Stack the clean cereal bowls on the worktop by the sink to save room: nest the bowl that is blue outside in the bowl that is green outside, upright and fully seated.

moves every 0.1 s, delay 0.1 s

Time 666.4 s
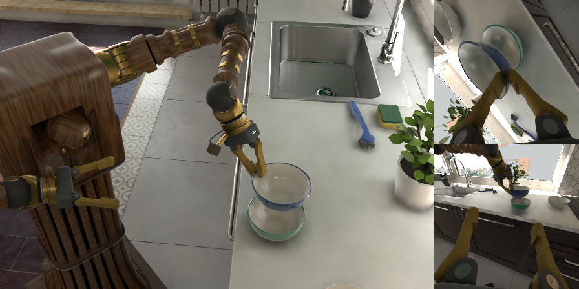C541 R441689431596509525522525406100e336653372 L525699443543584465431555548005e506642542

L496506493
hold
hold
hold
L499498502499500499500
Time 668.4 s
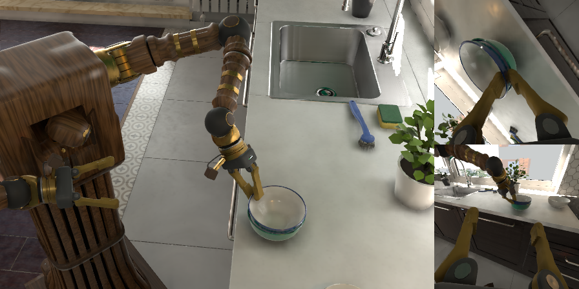C541 R441689431596509525522525406100e336653372 L525713440543583465433555549011e508644534

hold
L498498502500500500512
L495489504
L491477507500500500540
L485462512500500500535
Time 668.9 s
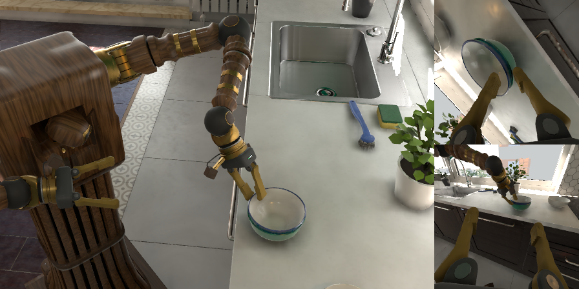C541 R441689431596509525522525406100e336653372 L524712440543583465433555549033e508644535

L479452517500499500540
L473448522500500500529
L470450524500500500525
L471457523
L476467519
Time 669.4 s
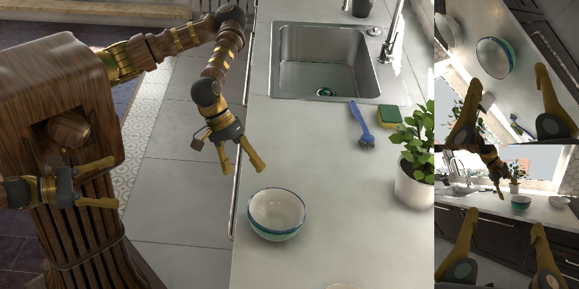C541 R441689431596509525522525406100e336653372 L516694447543583464433556549100e505640543

L484479513
hold
L496495504
hold
hold
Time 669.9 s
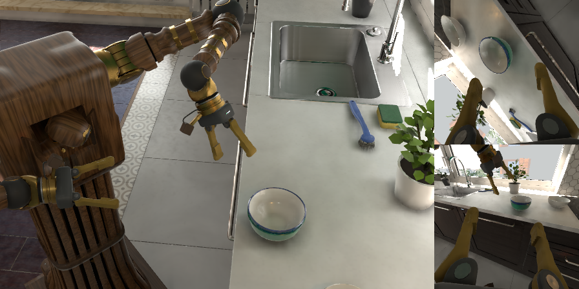C541 R441689431596509525522525406100e336653372 L511688451543583464433556549100e504638547

hold
hold
hold
hold
hold
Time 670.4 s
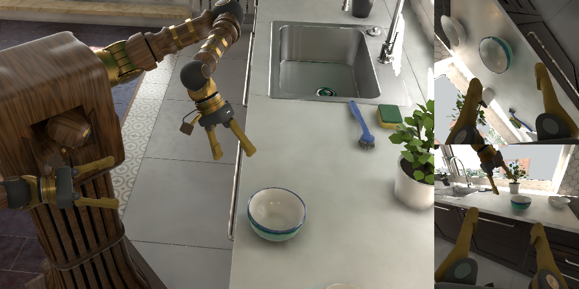C541 R441689431596509525522525406100e336653372 L511687451543583465433556549100e504638546

hold
hold
hold
hold
hold
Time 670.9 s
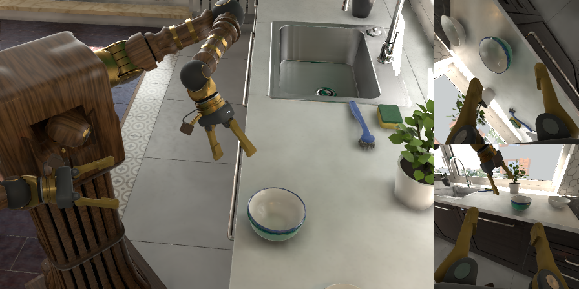C541 R441689431596509525522525406100e336653372 L511687451543583465433556549100e504638546

hold
hold
hold
hold
hold
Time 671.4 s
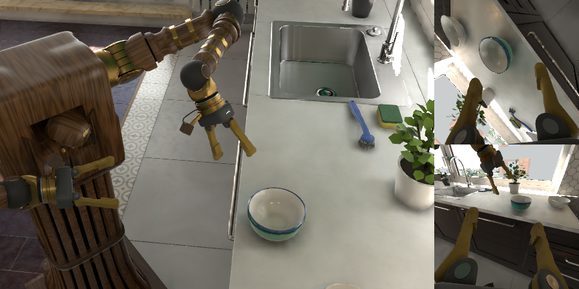C541 R441689431596509525522525406100e336653372 L511687451543583465433556549100e504638546

done
